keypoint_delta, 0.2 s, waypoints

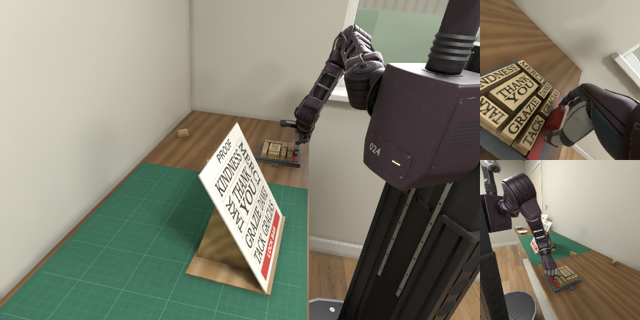R 252 520 1059, 0 100 0, 19 0 98, 31, tips 13 9 104, 12 70 105, 5 37 57, -8 34 51, -18 34 46. Base. Camera 1363, 3 48 88, 100 -7 0

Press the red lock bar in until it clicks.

R500501501499500495501500504t500499500i500501500m500500504r500500502l500500502 B500500500
